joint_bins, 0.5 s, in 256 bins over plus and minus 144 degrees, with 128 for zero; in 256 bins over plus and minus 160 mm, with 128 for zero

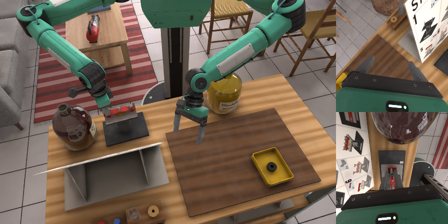R joints 89 56 -98 104 -93 82 112, 577 -314 171, 0 -1 -100, -90 -44 0, 14. L joints 101 19 -115 89 -110 50 35, 723 13 200, 51 -18 -84, -66 -71 -25, 100. Torso joints 697. Base. Camera 1185 -39 975, -59 -2 -81, 2 100 -4

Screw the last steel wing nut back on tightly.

128 128 128 128 128 128 151 0 128 128 128 128 128 128 128 232 128 128 128 128
